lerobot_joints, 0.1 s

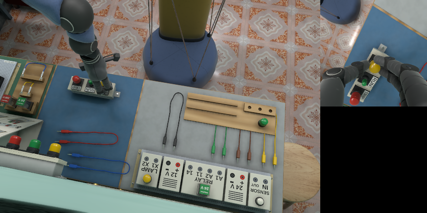R joints 120 51 -120 126 -74 11 142, 611 -291 81, 0 0 -100, 94 33 0, 14, tips 0 -20 176, 15 9 175, -15 23 179. Torso joints 573. Base. Camera 1008 -27 949, -34 -5 -94, -9 100 -2
{"j1.pos": 119.6, "j2.pos": 51.2, "j3.pos": -120.3, "j4.pos": 126.1, "j5.pos": -74.2, "j6.pos": 10.8, "j7.pos": 142.0, "grip.pos": 9, "thumb_x.pos": 0.0, "thumb_y.pos": -20.3, "thumb_z.pos": 176.4, "index_x.pos": 15.2, "index_y.pos": 9.0, "index_z.pos": 175.0, "middle_x.pos": -15.2, "middle_y.pos": 22.6, "middle_z.pos": 178.7, "t1.pos": 572.6, "forward.pos": 0.0, "left.pos": 0.0, "turn_left.pos": 0.0}

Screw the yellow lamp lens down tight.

{"j1.pos": 119.8, "j2.pos": 51.4, "j3.pos": -120.7, "j4.pos": 125.8, "j5.pos": -74.2, "j6.pos": 10.7, "j7.pos": 141.8, "grip.pos": 12, "thumb_x.pos": 0.0, "thumb_y.pos": -23.3, "thumb_z.pos": 176.4, "index_x.pos": 15.2, "index_y.pos": 14.0, "index_z.pos": 175.0, "middle_x.pos": -15.2, "middle_y.pos": 25.6, "middle_z.pos": 178.7, "t1.pos": 573.5, "forward.pos": 0.0, "left.pos": 0.0, "turn_left.pos": 0.0}
